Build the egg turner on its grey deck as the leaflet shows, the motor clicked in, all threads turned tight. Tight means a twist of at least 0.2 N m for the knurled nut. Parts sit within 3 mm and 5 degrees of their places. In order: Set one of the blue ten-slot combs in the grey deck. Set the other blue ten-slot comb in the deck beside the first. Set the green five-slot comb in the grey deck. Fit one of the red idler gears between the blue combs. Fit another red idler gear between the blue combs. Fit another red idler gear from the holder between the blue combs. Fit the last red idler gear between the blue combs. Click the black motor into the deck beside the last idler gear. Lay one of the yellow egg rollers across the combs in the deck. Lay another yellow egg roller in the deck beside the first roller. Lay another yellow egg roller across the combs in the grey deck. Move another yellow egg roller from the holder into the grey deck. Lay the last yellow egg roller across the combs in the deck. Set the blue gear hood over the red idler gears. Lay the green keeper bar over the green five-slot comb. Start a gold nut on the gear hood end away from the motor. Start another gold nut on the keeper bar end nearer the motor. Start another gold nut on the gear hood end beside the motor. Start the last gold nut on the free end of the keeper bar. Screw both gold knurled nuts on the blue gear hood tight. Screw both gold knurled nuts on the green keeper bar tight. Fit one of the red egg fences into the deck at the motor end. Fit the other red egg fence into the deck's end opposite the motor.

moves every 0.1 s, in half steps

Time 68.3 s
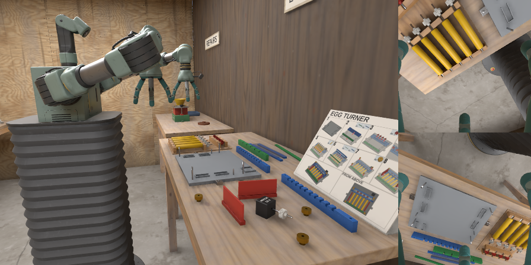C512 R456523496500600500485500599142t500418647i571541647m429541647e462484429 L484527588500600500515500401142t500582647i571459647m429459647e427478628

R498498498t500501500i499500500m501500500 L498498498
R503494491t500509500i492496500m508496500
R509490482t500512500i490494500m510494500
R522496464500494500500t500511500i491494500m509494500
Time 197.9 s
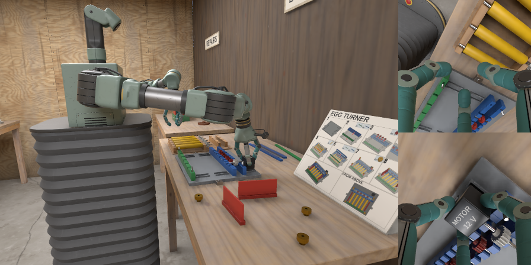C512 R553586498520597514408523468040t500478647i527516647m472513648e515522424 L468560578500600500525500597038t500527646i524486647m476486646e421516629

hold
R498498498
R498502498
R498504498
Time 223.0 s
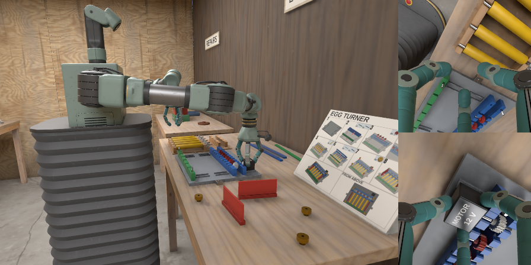C512 R552588497500600500403500476043t500474645i528514646m472514646e516518438 L468560578500600500525500597038t500527646i524486647m476486646e421516629

R498506498t500510498i490498498m511499497
R498504498
hold
Rt500502502i497500502m503501502
Rt500502503i496500503m504500503
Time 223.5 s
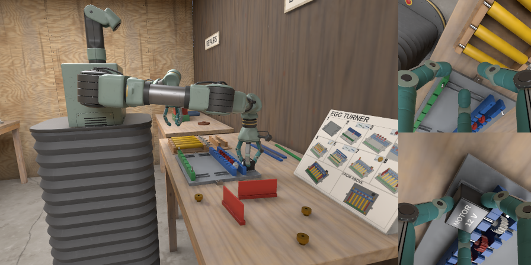C512 R553589498500600500403500476042t500477646i528516646m472516646e516519438 L468560578500600500525500597038t500527646i524486647m476486646e421516629

Rt500502503i495499503m506500503
Rt500503501i492498501m508499501
Rt500502499i496499499m504499499
Rt500500498i500500498m500500498
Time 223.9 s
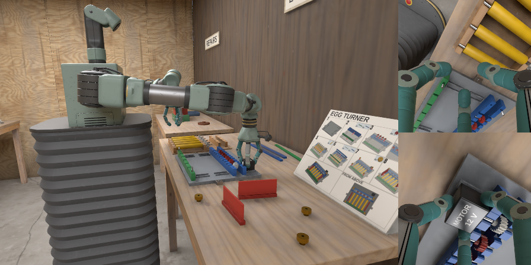C512 R553589498500600500403500476043t500476649i528515649m472516649e516519438 L468560578500600500525500597038t500527646i524486647m476486646e421516629

Rt500499498i502501498m498501498
Rt500497499i503502499m497502499
Rt500496500i504503500m496503500
Rt500489499i506504499m494504499
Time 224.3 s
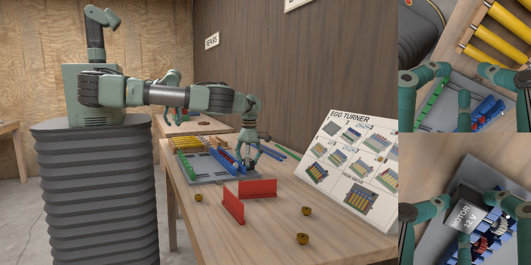C512 R552589498500600500403500476049t500473648i531517648m469517648e516519438 L468560578500600500525500597038t500527646i524486647m476486646e421516629

Rt500489499i503503499m496503499
Rt500493499i499500499m500500499
R500496498t500498499m503499499
R498484498t500501500
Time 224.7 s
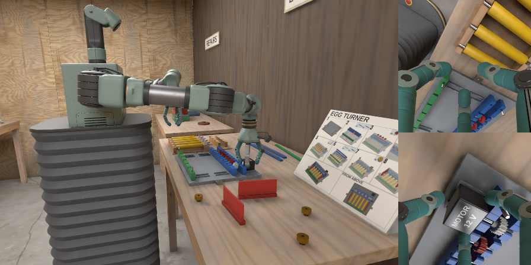C512 R552589498500600500403500476058t500463647i532518647m467519647e516519438 L468560578500600500525500597038t500527646i524486647m476486646e421516629

R498470498t500501500m502499500
R496458499
R493454497
R493464497
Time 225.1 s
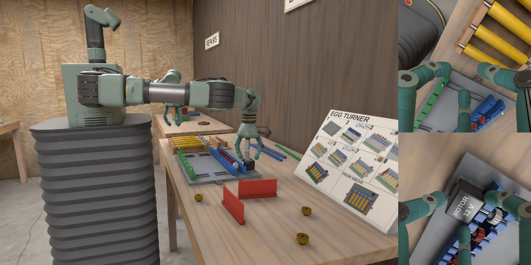C512 R552583497500600500403500476056t500464647i532518647m469518647e517516437 L468560578500600500525500597038t500527646i524486647m476486646e421516629

hold
hold
hold
hold
Rt500521500i484491501m515491501
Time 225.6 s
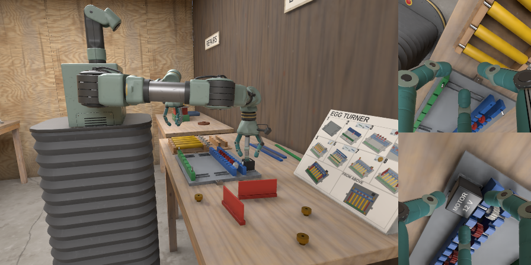C512 R552582497500600500403500476056t500464647i531518647m469518647e517514437 L468560578500600500525500597038t500527646i524486647m476486646e421516629

Rt500522501i487492503m513493503
Rt500523499i486492501m514492501
Ri486492498m515492498
hold
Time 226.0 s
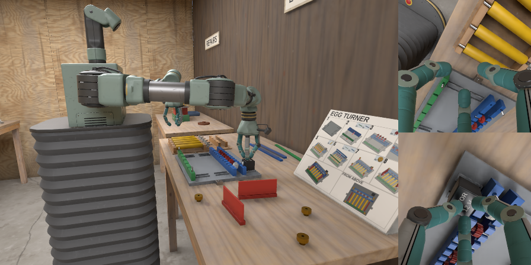C512 R552582497500600500403500476012t500489647i514508648m486508648e517514437 L468560578500600500525500597038t500527646i524486647m476486646e421516629

hold
Rm503498499
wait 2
R498506498
R498516498
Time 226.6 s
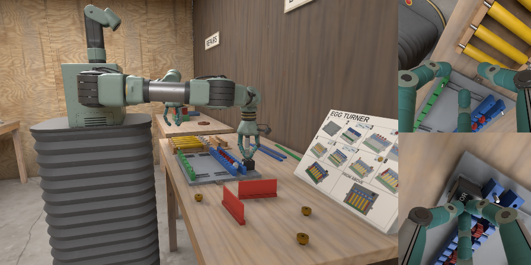C512 R552582497500600500403500476004t500490646i509505647m491505647e517514437 L468560578500600500525500597038t500527646i524486647m476486646e421516629

R498524498
R498526498
R498532498i499500500
R498542498t500499501m500500501
